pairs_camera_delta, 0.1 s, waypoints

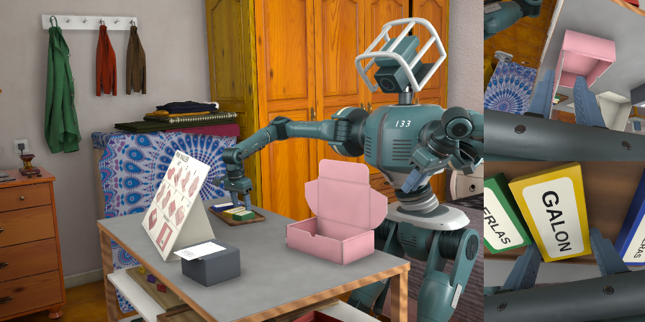R 2 179 1851, 17 94 28, -67 -9 74, 58. L 438 66 1269, -33 75 57, -77 14 -62, 24. Base. Camera 503, -5 -99 -16

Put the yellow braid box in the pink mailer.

R: position x=+0 y=+0 z=+0 rotation rx=-0.2 ry=+0.4 rz=+0.1 grip=-3 | L: position x=+0 y=+0 z=+0 rotation rx=-0.3 ry=+0.4 rz=-0.3 | base forward=+0 left=+0 turn_left=+0.0
